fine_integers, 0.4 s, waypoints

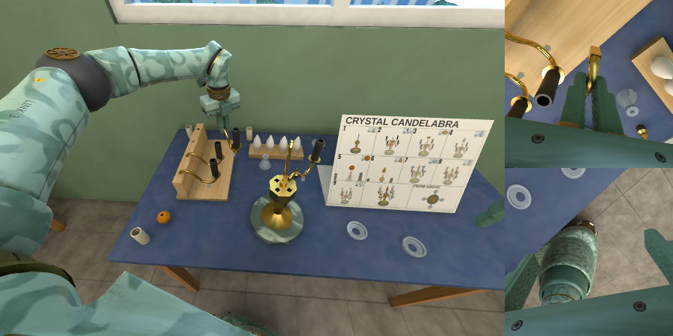R 409 -341 280, 0 0 -100, -20 -98 0, 110. L 607 306 183, 2 2 -100, 80 -60 0, 8. Base. Head 21 48. Camera 151 28 564, 63 24 -74, 36 -93 0
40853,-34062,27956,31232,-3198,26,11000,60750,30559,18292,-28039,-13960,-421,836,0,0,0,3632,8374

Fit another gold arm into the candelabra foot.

40848,-34089,27884,31231,-3053,37,11000,61054,22217,20560,-31190,-3986,-427,116,-12,10,0,3632,8374
